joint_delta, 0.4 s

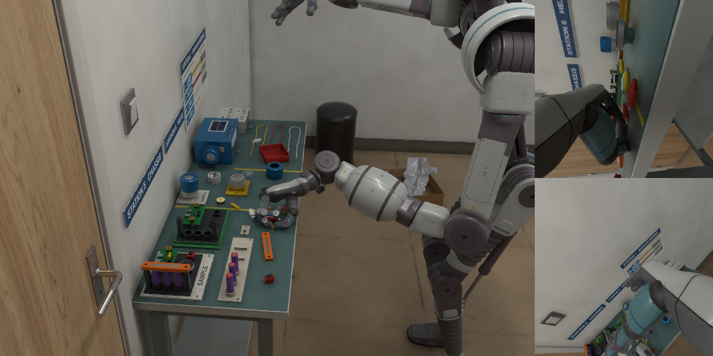R joints 105 36 -60 133 -126 100 -25, 603 25 1373, 46 73 -51, 70 -65 -30, 119, tips 21 -14 152, 30 130 154, 6 130 155. L joints 20 13 -22 108 -49 -72 7, 643 279 808, 17 80 -57, -98 9 -17, 0, tips 24 -46 132, 28 -67 135, 9 -54 86. Torso joints 517. Base. Camera 504 1614 1807, 10 -85 -52, -99 -11 -1

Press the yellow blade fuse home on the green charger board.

L501500501505502497494500t501496498i501503498m500500494 B500500500
